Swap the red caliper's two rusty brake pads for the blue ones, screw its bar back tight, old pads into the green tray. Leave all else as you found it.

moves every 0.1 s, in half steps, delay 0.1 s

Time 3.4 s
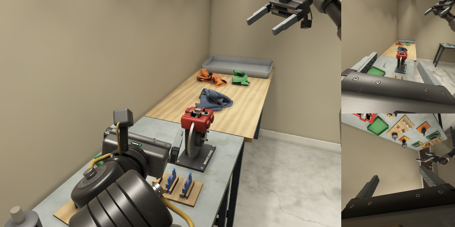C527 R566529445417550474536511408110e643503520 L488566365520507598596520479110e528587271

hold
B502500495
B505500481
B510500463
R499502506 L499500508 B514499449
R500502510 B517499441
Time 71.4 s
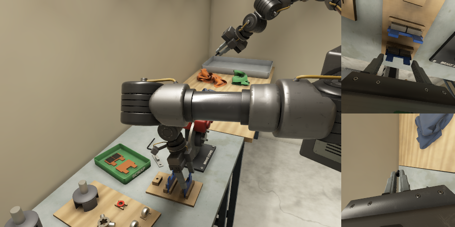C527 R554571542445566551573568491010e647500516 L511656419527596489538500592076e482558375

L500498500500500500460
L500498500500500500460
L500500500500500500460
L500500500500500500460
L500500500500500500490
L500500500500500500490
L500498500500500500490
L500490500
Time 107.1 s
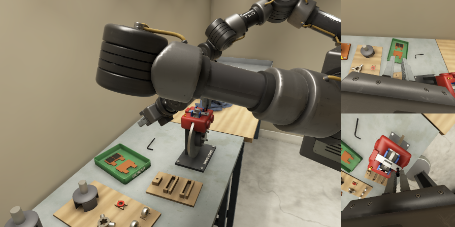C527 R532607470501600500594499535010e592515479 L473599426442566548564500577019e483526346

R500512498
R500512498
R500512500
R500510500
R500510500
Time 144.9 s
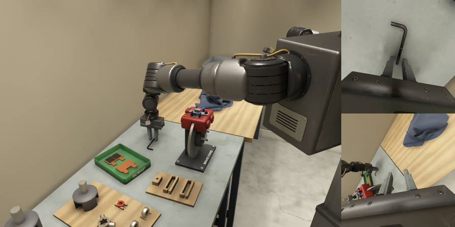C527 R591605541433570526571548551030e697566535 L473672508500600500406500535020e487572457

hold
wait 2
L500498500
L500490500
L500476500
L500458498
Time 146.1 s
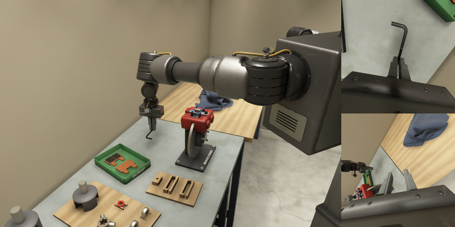C527 R591605541433570526571548551030e697566535 L473654508500600500406500535005e481560453

L500414500e495430495
L500430500e499444496
L500458500e499468496
hold
L500500500
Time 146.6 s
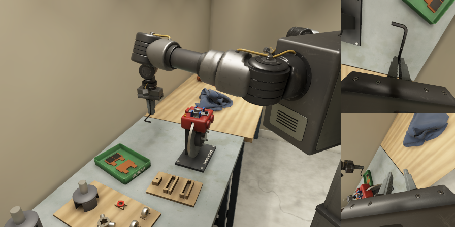C527 R592605541433570526571548551030e697566535 L473633508500600500406500535005e480545451

hold
hold
B497500508
B490500522
R497498496 L497500494 B482499536
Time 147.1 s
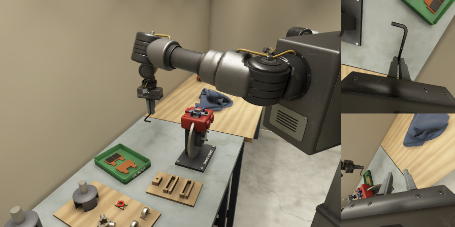C527 R590605541433570525570548552030e696566535 L472634507500600500406500534005e479545449

B476499544
R496494488 L498496488 B472499549
L503496495 B469499554
L504496501 B469499557
B471500554
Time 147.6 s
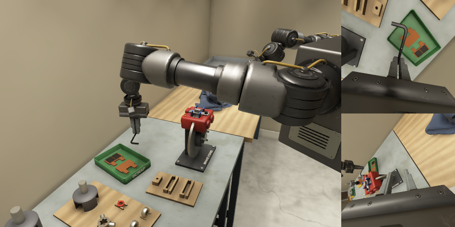C527 R568605518429570511558548566030e672566536 L459634460500600500401500514005e479545405

B475500548
B480500539
B487501527
R501502506 L501500506 B494501512
R504504510 L502500512
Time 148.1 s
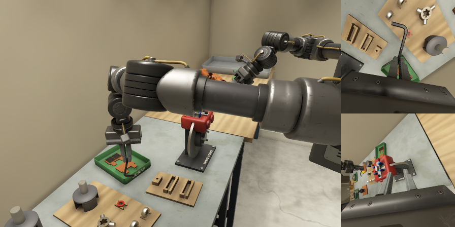C527 R555604495428570498545548575030e654566532 L458633418500600501400500496005e487545368

hold
hold
L499500494
hold
hold
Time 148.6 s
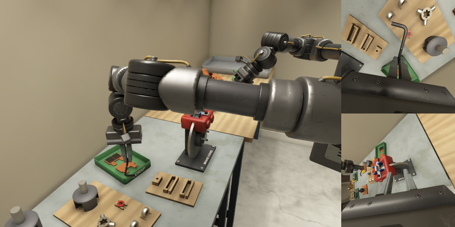C527 R555605496428570498545548575030e654566532 L458634419500600500400500495005e488545369

hold
hold
hold
L525476514512512512500 B500500500
L551452530524526525500
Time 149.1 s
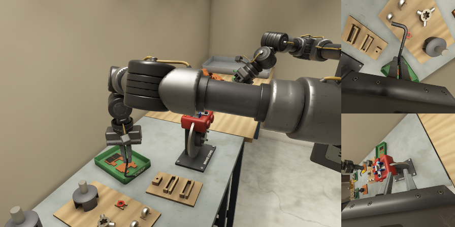C527 R554605496428570498545548575030e653566532 L458634418500600500400500495005e488545368

L567434540533532529500
L574430545535536531500
L578434549535536531500
L583438552535538533500e500484462
L587446551535538533500e501490478
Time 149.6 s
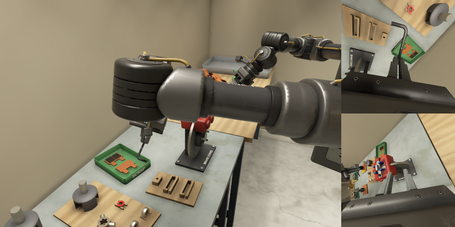C527 R554605495428570498544548575030e653566532 L476617429477592531407470520005e486539349

L591450553535536531500e501498492
L595458552533536531500
L597464554533536531500
L600470555533536531500
L599474553533534531500
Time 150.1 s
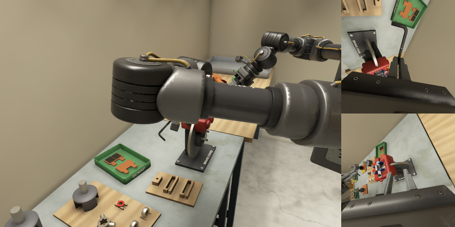C527 R554605495428570498544548575030e653566532 L501604444469568567431436533005e486540349

L590478547531530528500
L583480540528528524500
L579480536526526522500
L572480533523524521500
L568480534523522521500
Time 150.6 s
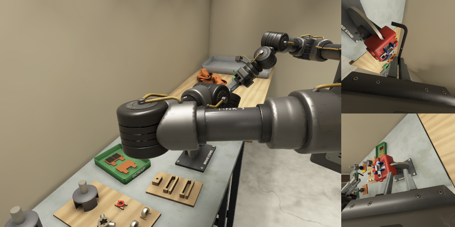C527 R554605496428570498545548575030e653566532 L525599456477540589459413528005e486565353

L566482532524522523500
L561488531526524524500e587674486
L561494531528526526500
L559504529530526526500
L554520524530528526500
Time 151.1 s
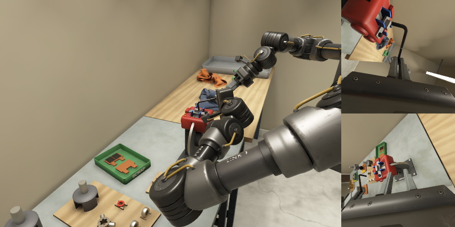C527 R554605496428570498544548575030e653566532 L543595465493516598484402515005e503608351

L541534516523522521500
L521542507512512510500
L507536503505504503500
L500518500
hold
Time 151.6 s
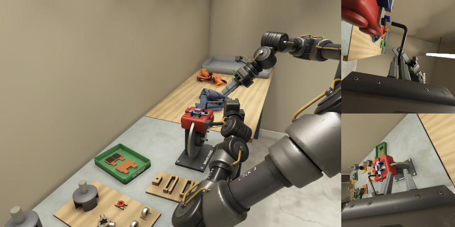C527 R554605495428570498545548575030e653566532 L552603469507500600500400500005e513621347

hold
L501502504498500500500
L501504504
L503504504
hold
